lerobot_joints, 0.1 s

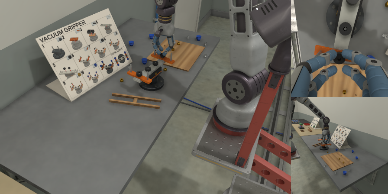R joints 23 12 119 0 49 -28, 696 -166 138, 1 0 -100, 100 10 1, 9, tips 18 -12 146, 18 12 146, -18 13 146, -18 -13 146. Torso joints 379. Base. Camera 270 809 750, 36 -67 -65, -88 -47 0
{"j1.pos": 22.5, "j2.pos": 11.6, "j3.pos": 119.5, "j4.pos": 0.2, "j5.pos": 48.6, "j6.pos": -28.2, "grip.pos": 7, "thumb_x.pos": 18.1, "thumb_y.pos": -12.2, "thumb_z.pos": 146.2, "index_x.pos": 18.4, "index_y.pos": 12.4, "index_z.pos": 146.3, "middle_x.pos": -18.4, "middle_y.pos": 12.6, "middle_z.pos": 146.5, "ring_x.pos": -18.4, "ring_y.pos": -12.6, "ring_z.pos": 146.2, "t1.pos": 379.3, "forward.pos": 0.0, "left.pos": 0.0, "turn_left.pos": 0.0}

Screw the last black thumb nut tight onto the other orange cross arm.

{"j1.pos": 22.3, "j2.pos": 11.8, "j3.pos": 119.3, "j4.pos": -0.2, "j5.pos": 49.0, "j6.pos": -56.7, "grip.pos": 7, "thumb_x.pos": 18.0, "thumb_y.pos": -12.0, "thumb_z.pos": 145.9, "index_x.pos": 18.4, "index_y.pos": 12.8, "index_z.pos": 146.1, "middle_x.pos": -18.4, "middle_y.pos": 12.1, "middle_z.pos": 146.4, "ring_x.pos": -18.4, "ring_y.pos": -12.7, "ring_z.pos": 146.1, "t1.pos": 379.3, "forward.pos": 0.0, "left.pos": -0.2, "turn_left.pos": 0.0}
